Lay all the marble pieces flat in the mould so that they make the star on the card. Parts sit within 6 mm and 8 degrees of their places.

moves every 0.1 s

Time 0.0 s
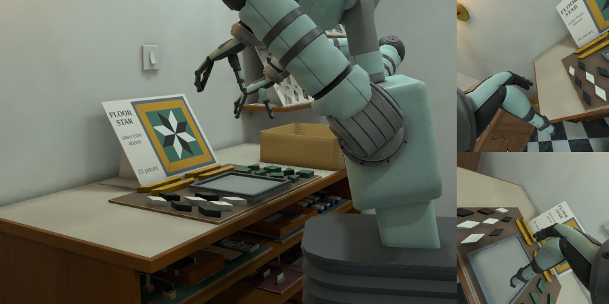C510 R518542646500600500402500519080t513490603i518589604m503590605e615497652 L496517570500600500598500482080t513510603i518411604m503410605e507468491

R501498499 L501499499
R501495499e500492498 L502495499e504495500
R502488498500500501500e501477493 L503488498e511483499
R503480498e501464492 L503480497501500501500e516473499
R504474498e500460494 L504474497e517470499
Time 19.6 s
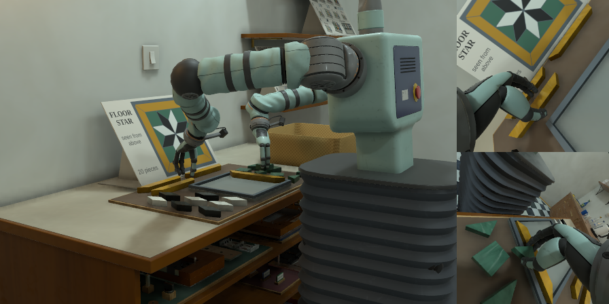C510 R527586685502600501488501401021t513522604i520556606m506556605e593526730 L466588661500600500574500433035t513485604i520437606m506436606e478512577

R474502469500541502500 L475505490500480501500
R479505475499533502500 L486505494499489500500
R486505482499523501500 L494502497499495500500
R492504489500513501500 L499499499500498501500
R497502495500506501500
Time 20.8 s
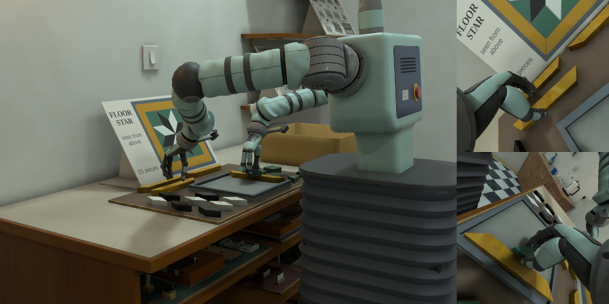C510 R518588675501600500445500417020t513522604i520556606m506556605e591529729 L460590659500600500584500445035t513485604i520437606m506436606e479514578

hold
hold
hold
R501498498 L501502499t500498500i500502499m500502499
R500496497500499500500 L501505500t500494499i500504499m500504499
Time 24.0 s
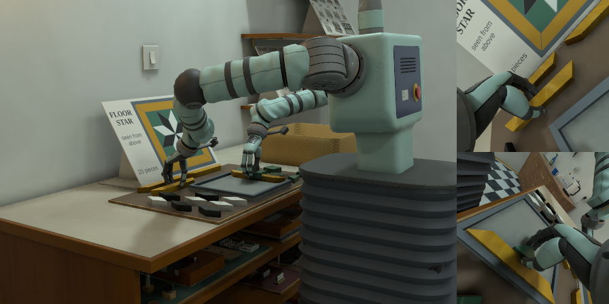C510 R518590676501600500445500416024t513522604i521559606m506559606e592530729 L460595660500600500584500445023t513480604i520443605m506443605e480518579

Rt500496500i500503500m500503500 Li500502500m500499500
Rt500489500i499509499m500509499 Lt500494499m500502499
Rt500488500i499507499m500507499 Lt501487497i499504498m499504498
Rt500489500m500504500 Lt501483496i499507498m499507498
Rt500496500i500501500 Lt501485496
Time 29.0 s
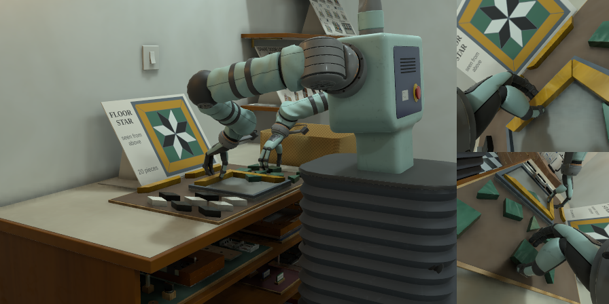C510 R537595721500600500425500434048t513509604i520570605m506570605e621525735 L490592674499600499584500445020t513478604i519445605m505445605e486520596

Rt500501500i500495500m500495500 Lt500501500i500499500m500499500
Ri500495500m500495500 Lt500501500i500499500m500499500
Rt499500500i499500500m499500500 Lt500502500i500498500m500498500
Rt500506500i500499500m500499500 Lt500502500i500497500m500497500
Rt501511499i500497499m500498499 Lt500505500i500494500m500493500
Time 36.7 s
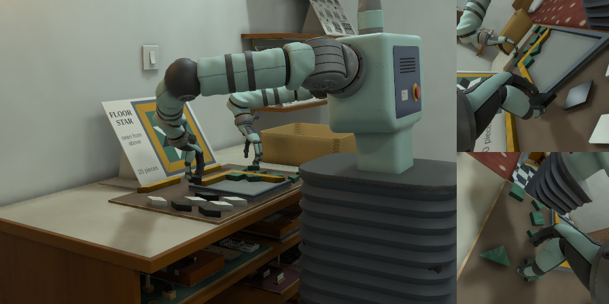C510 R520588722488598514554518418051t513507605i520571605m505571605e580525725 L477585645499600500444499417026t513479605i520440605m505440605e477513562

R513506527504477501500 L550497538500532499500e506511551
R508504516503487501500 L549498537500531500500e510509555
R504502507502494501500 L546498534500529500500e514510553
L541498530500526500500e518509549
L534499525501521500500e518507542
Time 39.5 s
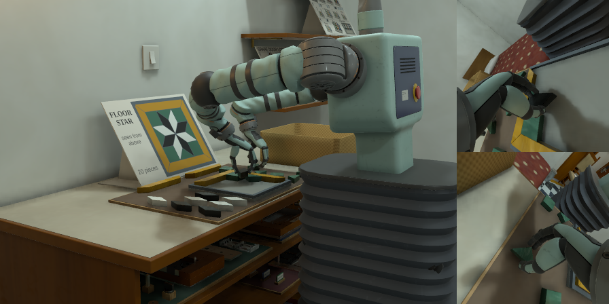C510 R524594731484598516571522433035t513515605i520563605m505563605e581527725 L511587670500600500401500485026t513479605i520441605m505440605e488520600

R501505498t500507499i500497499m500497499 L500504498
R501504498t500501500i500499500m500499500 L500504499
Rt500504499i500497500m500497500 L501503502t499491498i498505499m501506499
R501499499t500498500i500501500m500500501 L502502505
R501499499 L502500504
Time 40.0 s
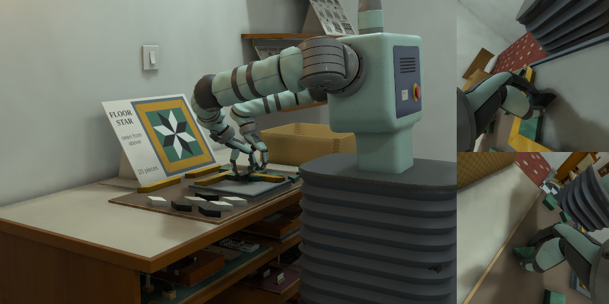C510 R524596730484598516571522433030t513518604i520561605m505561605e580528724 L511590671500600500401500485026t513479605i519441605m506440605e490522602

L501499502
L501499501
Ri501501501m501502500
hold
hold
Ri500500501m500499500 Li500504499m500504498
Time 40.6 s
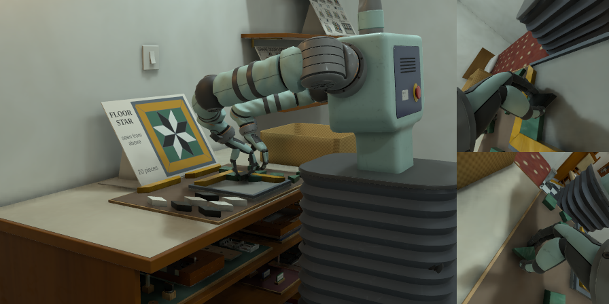C510 R524596730484598515571522433032t513517604i520561605m506562605e580528724 L511590672500600500401500485026t513479605i519441605m506441605e491523603

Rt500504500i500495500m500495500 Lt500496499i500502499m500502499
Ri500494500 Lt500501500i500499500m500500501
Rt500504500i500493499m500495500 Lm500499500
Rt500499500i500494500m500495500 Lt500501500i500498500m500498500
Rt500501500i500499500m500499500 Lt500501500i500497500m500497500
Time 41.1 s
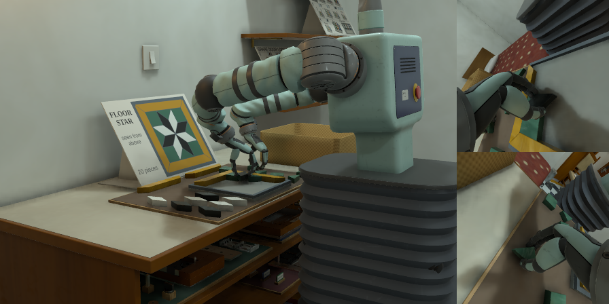C510 R524596730484598515571522433024t513518604i520554606m506556606e580528724 L511590672500600500401500485030t513482605i519439605m506439605e491523603

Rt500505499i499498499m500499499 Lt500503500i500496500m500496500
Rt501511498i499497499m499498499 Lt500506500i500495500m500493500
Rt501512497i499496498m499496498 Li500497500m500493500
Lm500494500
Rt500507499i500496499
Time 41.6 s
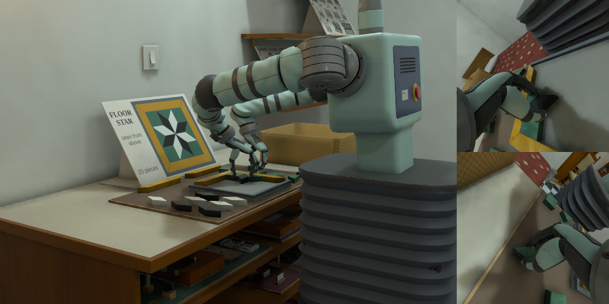C510 R524596730484598515571522433022t513521604i520555605m505556605e580528724 L511590672500600500401500485041t512487605i519434605m506431605e491523603

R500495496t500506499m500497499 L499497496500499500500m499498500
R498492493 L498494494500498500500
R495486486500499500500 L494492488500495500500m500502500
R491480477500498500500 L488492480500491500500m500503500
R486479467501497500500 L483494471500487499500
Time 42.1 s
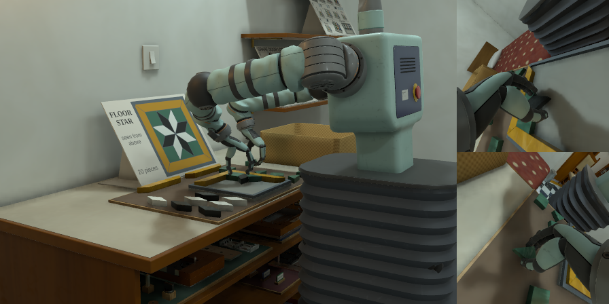C510 R521590723484597515572522435022t513521604i521555605m505556605e579525724 L507587666499600500403499474041t513488605i519434605m505432605e486521595

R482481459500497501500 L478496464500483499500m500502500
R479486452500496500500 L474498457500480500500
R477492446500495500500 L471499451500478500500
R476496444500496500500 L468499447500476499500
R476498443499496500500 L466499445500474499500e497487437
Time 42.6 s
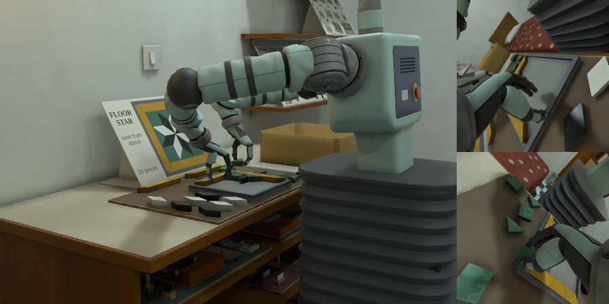C510 R508586695483597515577523441022t513521604i521555605m505556605e567524715 L491587640500600500423500437041t513488605i519434605m505434605e478517564

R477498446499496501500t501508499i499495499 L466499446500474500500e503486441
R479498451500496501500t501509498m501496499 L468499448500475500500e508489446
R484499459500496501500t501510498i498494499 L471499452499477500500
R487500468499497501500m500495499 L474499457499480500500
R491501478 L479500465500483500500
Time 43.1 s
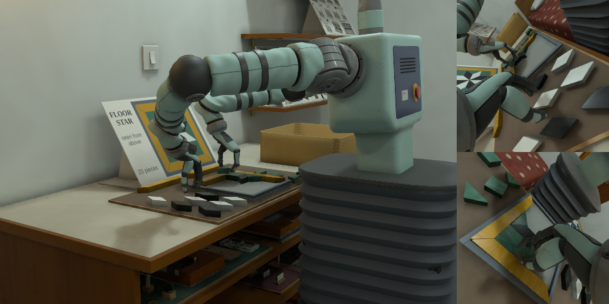C510 R497586672482597513581522446021t513521604i520555606m505557605e553525698 L474587613500600500457500410041t513488605i519434605m505434605e482510534

R496502487500499501500t501508498i499494498 L484504473500487500500
R499501494t501507498i499495498m500496498 L489505482500491500500
Rt500506499m500497499 L494504489499494500500
L498502495
Ri500496499 L500500499
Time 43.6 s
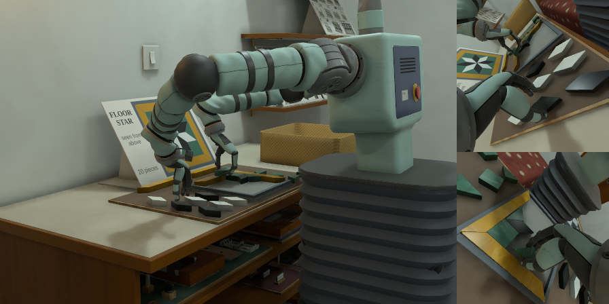C510 R496587669481597513581523446022t512520604i520554605m505556605e552526695 L469590606500600500469500405041t513488605i519434605m505434605e485509527

L501499500
hold
hold
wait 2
R502499501 L502498502
R502499502
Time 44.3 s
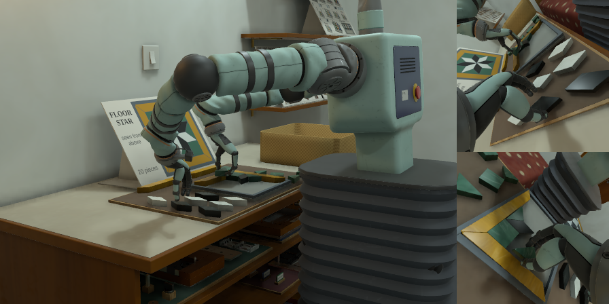C510 R496587669481597513581523446022t512521604i521554605m505556605e552526695 L469590606500600500469500405041t513488605i519434605m505434605e485509527

L502498502
L502498501
R502498500
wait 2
R502500500500501500500
R502502500500502499500
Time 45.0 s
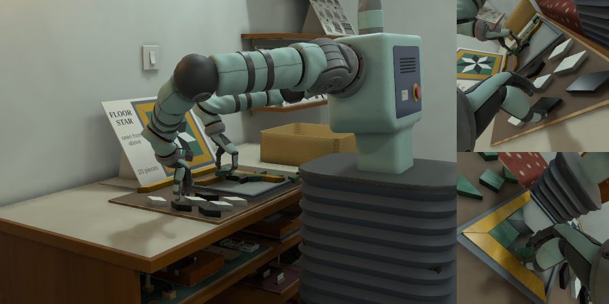C510 R496587670481597513581523446022t512521604i521554605m505556605e552526695 L469590606500600500469500405041t513488605i519434605m505434605e485509527

R501504500
R501505501t502507498i499496499m501497499
R501504501
R501503501
R501501501
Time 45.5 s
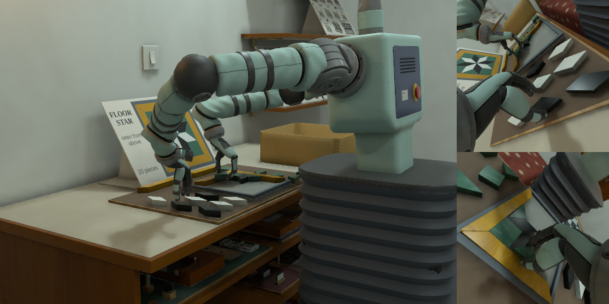C510 R496591670482597513580522445022t513521604i520554605m506556605e551527693 L469590606500600500469500405041t513488605i519434605m505434605e485509527

hold
hold
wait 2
Rt500504499i499498499m500499499
Rt500501500i500499500m500499500
Rt500499500i500501500m500501500
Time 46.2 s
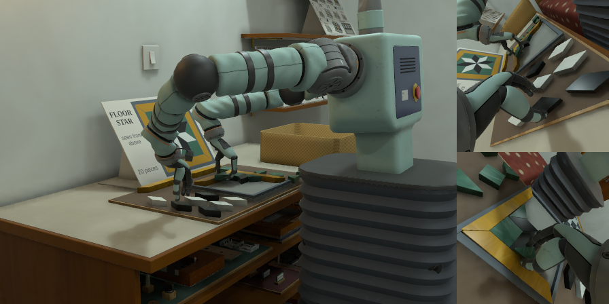C510 R496591670482597513580522445023t513520604i521555605m506557605e551528693 L469590606500600500469500405041t513488605i519434605m505434605e485509527

Rt500498500i500502500m500502500
Rt500498500i500502500m500502500
Rt500497500i500503500m500503500
Rt500493500i500509500m500508500
R501499500t500495500
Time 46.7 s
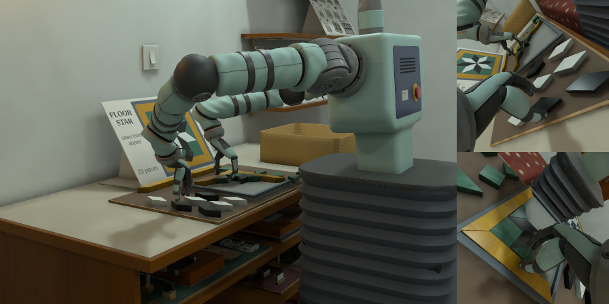C510 R496591670482597513580522445035t513515604i521562605m506563605e551528693 L469590606500600500469500405041t513488605i519434605m505434605e485509527

hold
Ri499502500
hold
hold
R502495500
R502489500
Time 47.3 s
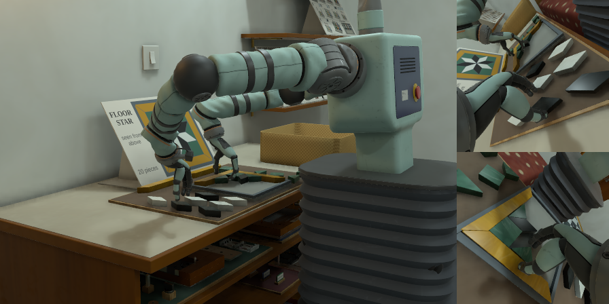C510 R496590670482597513580522445040t513513604i520566605m506566605e551527693 L469590606500600500469500405041t513488605i519434605m505434605e485509527

R502487499499501500500
R502489496499504500500
R503492491499510499500
R504495484499517499500
R504497475498525498500
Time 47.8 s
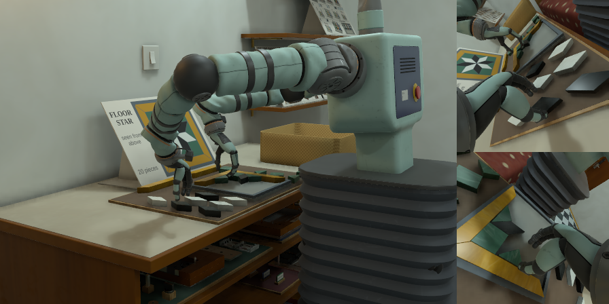C510 R497586664486598515568520429040t513513604i520566605m506566605e552526695 L469590606500600500469500405041t513488605i519434605m505434605e485509527

R505498467497533498500e503503504
R506499461495539498500e507505509
R508499457494544499500
R508499454494548499500
R508498453493549500500
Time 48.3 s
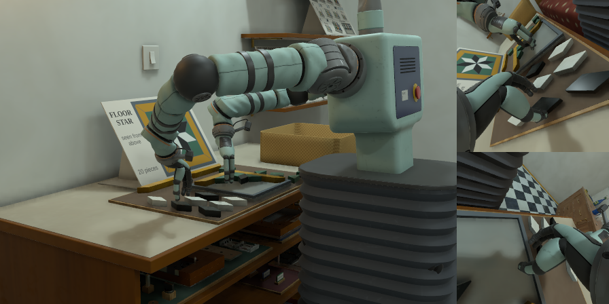C510 R500586641501599512495512401040t513513604i520566605m506566605e556528700 L469590606500600500469500405041t513488605i519434605m505434605e485509527

R508499454493547502500
R508499458494543503500
R508501462495537503500e499507494
R507504469496530503500e501517489
R505506478497523504500e502519488
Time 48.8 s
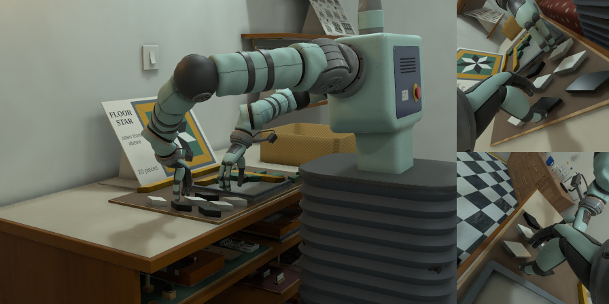C510 R503588620502600502432503427040t513513604i520566605m506566605e556532699 L469590606500600500469500405041t513488605i519434605m505434605e485509527

R503506486498515503500
R502504493499507502500
R502501498
hold
R501499500500500500500
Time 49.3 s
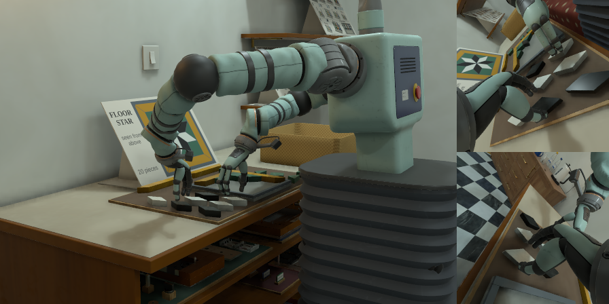C510 R504590618500600501425500434040t513513604i520566605m506566605e557536696 L469590606500600500469500405041t513488605i519434605m505434605e485509528

hold
R502498500
R502498500
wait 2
R501502501499500500500t500502501i500499500m500499500
R501506501t500506500i500497500m500497500
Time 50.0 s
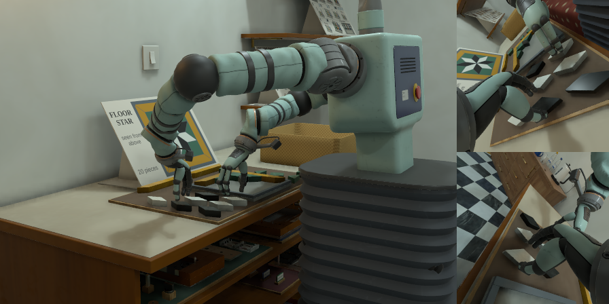C510 R504590618500600500425500434040t513513604i520566605m506566605e557537696 L469590606500600500469500405041t513488605i519434605m505434605e485509528

R501508501t500502500i500499500m500499500
R502508500m500499500
R502506500t500498500
R501504500
R501502500
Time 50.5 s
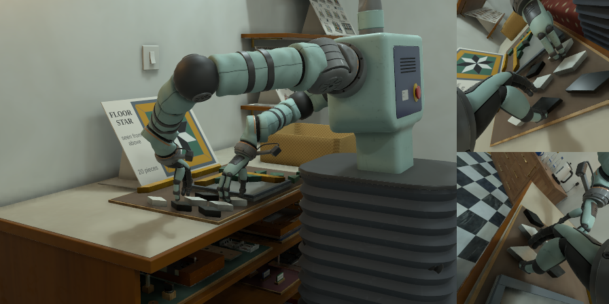C510 R504595618500600500425500434037t513515604i520564605m506564605e558539696 L469590606500600500469500405041t513488605i519434605m505434605e485509528

hold
R501499501
R501499501
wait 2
Rt500505500i500495500m500495500
hold
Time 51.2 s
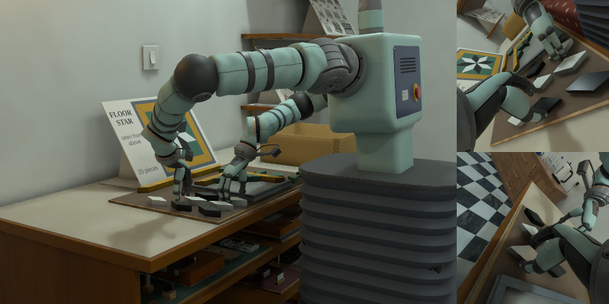C510 R504595618500600500425500434032t513517604i520562605m506562605e559539695 L469590606500600500469500405041t513488605i519434605m505434605e485509528

Ri500495500m500495500
Rt500499500i500495500m500495500
Rt500499500i500499500m500499500
Rt500505499i500498499m500499499
Rt501511498i500498499m500498499
Rt501513498i500496499m499496499
R502496500t501511498m499495498
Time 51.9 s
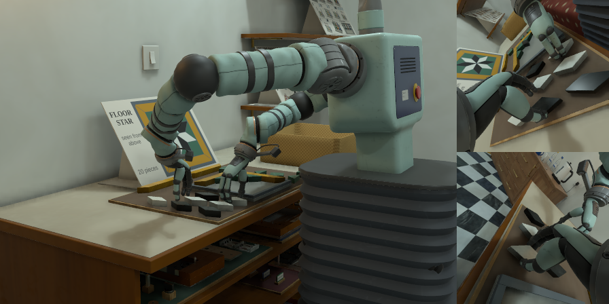C510 R504595618500600500425500434027t513519604i520559605m506559605e559540695 L469590606500600500469500405041t513488605i519434605m505434605e485509528

R502493500i499494499m500494498
R501488502m500494498
R501482504499501500500
R501479514499503500500
R501481528500507500500
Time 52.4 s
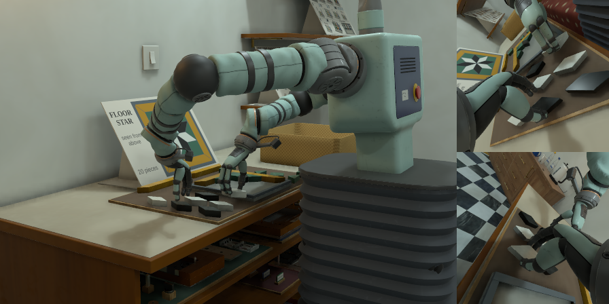C510 R503588621500600499423500436026t513520604i520559605m505559605e559536699 L469590606500600500469500405041t513488605i519434605m505434605e485509528

R501487541500512500500
R501494554500515500500
R501498562500517500500
R501499566501518500500
R500499562501517500500
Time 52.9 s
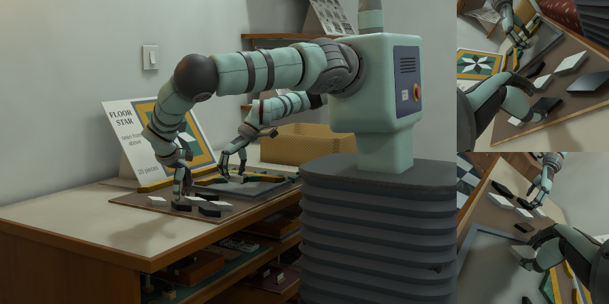C510 R503585651500600499408499461026t513520604i520559605m505559605e573533716 L469590606500600500469500405041t513488605i519434605m505434605e485509527

R500500554500515500500
R501500540500512500500
R501500525501507500500
R500499513501504500500
R501499505
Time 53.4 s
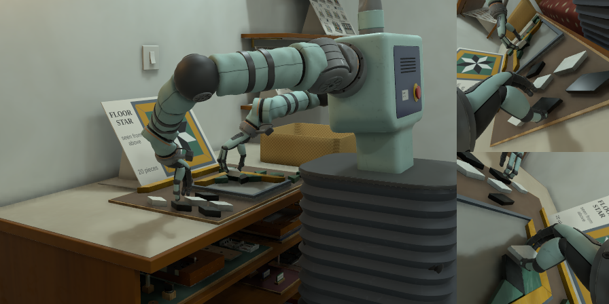C510 R503586670500600500402500479026t513520604i520559605m505559605e581531723 L469590606500600500469500405041t513488605i519434605m505434605e485509527

hold
hold
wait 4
R500498499t499510498
hold
hold
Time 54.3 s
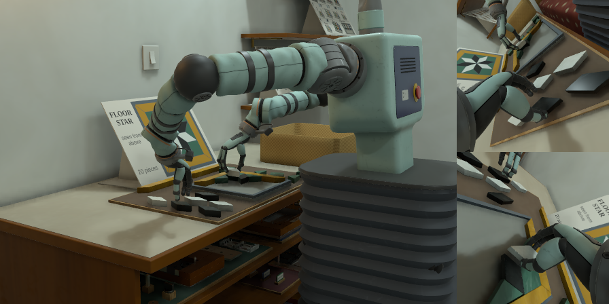C510 R503586670500600500402500479026t512519604i520559605m505559605e581531723 L469590606500600500469500405041t513488605i519434605m505434605e485509527

hold
R502499501500499500500 L501502500501499500500t500498500
R503500501 L501505500501498500500t500494499i500503500m500502500
R503501501500499500500 L501507499500498501500t500499500i501500500m500501500
R502502501 L501508500t500495500i500503500m500503500
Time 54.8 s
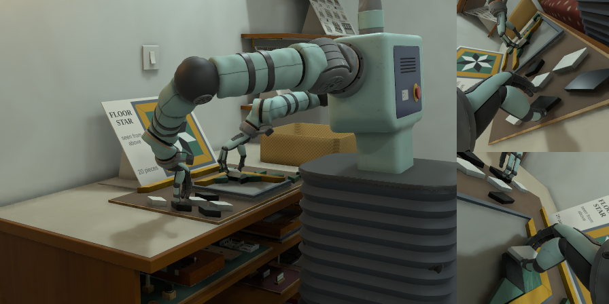C510 R503587670500600500403500478026t512519604i520558605m505559605e582531723 L469592606500600500471500404036t513484604i520436605m505435605e485511527

R501504500 L501507500t500501500i501500500m500501500
R501505500t502511498m500495499 L501504500
R502504500 L501502500i500499500
R502502499
hold
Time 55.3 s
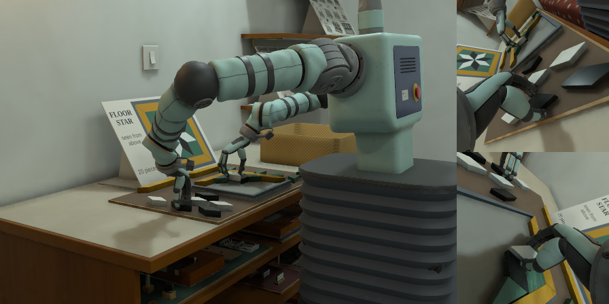C510 R503589670500600500403500478026t513519604i520559605m505559605e582533723 L469595606500600500471500404036t512485604i520436605m505436605e485513528

R501499500
hold
R501499500
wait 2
Rt500505499i500497499m500497499 Lt500495500i500505500m500505500
Rt499500500i500499500m500499500
Rt500499500i500501500m500501500 Li500505500
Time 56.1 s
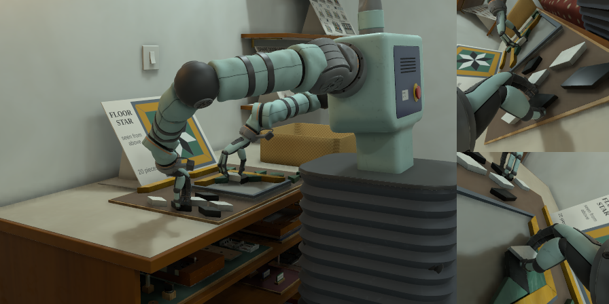C510 R503590670500600500403500478028t513518605i520559605m505559605e582533723 L469595606500600500471500404029t513482604i520440605m505440605e485513528

Rt500499500i500502500m500502500 Lt500501500i500505500m500505500
Rt500498500i500503500m500503500 Lt501500500i501500500m501500500
Rt500498500i500503500m500504500 Lt501495499i500501499m500501499
Rt500492500i500508500m500509500 Lt501489498i499502499m500502499
Rm500510500 Lt500488498i499504499m500504499
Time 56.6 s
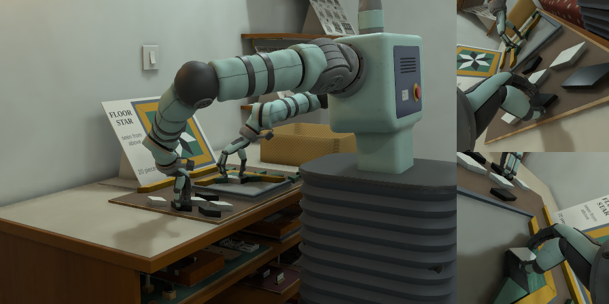C510 R503590670500600500403500478040t512513605i520566605m505566605e582533723 L469595606500600500471500404027t513481604i520441605m505441605e485513528

Rm500509500 Lt500490498i499505499
Ri500502500 Li499506499m500505498
hold
hold
R504497502500501500500 L501497500
R510495506500502500500m499500500 L501493500e498496503
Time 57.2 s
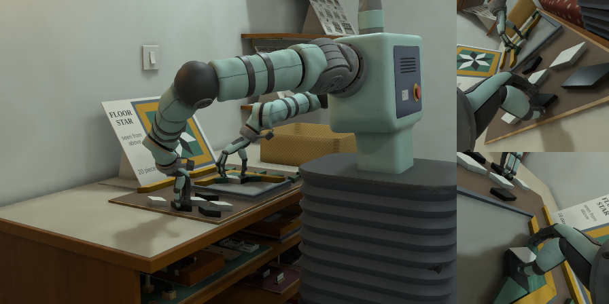C510 R504589671500600500402500478048t512509605i520569605m506572605e583533723 L469595606500600500471500404026t513480604i520441605m506441605e485512528

R520492513500505501500m500498500 L503487502500499500500e498490502
R532491521500509501500m500497500 L504480505
R543494528500513500500 L509479513500497500500
R551497533500515499500 L514482524500494500500
R551501534500514499500m500499500e552488515 L520487535500491500500
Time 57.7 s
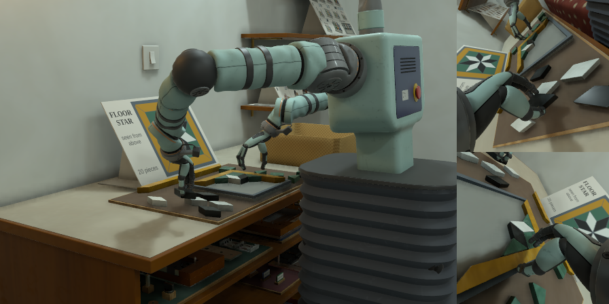C510 R522586683499600500400499497047t513509605i520569605m505570605e602530731 L472587612500600500477500403026t513480604i520441605m506441605e484506530

R546504531500513500500e548488510 L525493546500488500500
R536506524500511499500 L529497552500487499500
R524505515500507499500 L532498556500486499500
R513503508500504499500 L532498557500485500500
L531498556501485500500
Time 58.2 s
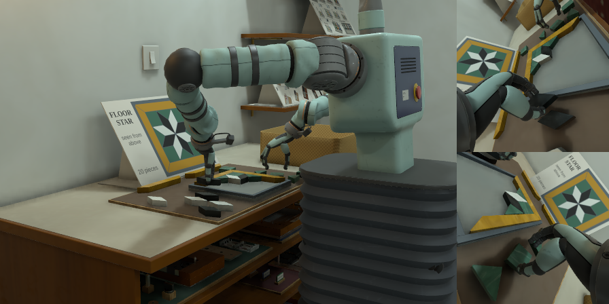C510 R539589694500600500401500514047t513509605i520569605m505569605e620526734 L488586641501600499501499400026t513480604i520441605m506441605e477508553

L528498551501486500500
R501499499 L524499542501489501500
L518499531501492501500
L512499519501494500500
L506500509
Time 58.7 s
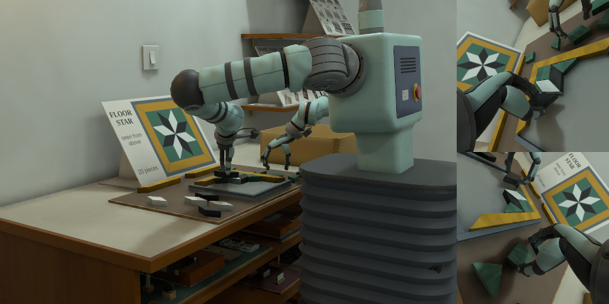C510 R540590695500600500401500514047t513509605i520569605m505569605e620526734 L499586662501600500520500402026t513480604i520441605m506441605e479519572

hold
L501499499
hold
hold
hold
L500498499500499500500
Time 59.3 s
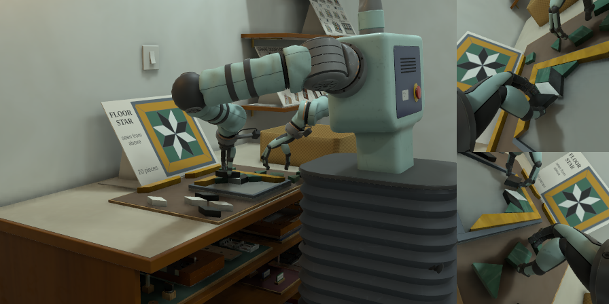C510 R539589695500600500401500514047t513509605i520569605m505569605e621526734 L499586663500600500520500402026t513480604i520441605m506441605e479520573

hold
R500498498 Lt499490498i500505499m499504499
hold
hold
R500502498t500499500i500502500m500501500 L501501500
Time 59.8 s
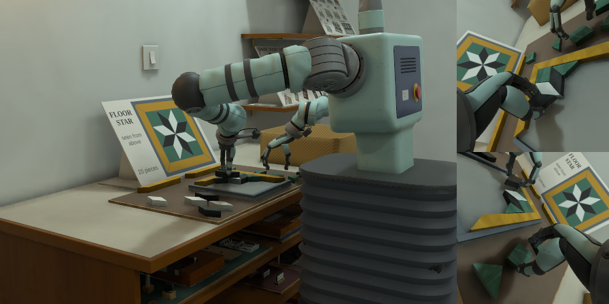C510 R539589694500600500401500514047t513509605i520569605m505569605e620526734 L499586663501600500521500402026t511480604i520441605m505441605e479520573

R500506498 L501503500500501501500
R500508498 L501505499
R501508499501500501500m500501500 L501506499
R501507499 L501504501
R501505499 L501502502
